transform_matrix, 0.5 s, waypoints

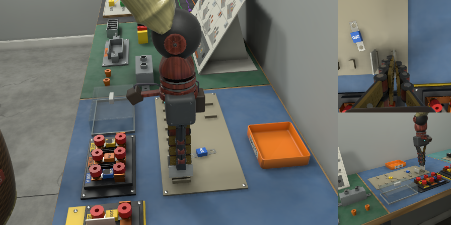R 615 45 67, 0 0 -100, 22 -97 0, 2. Camera 696 -511 583, -15 81 -57, 99 15 -4
matrix: 0.974 0.225 0.001 0.615 0.225 -0.974 -0.003 0.045 0.000 0.003 -1.000 0.067; gripper: 0.002

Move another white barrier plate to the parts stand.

matrix: 0.974 0.225 0.002 0.615 0.225 -0.974 -0.012 0.045 -0.001 0.012 -1.000 0.063; gripper: 0.000
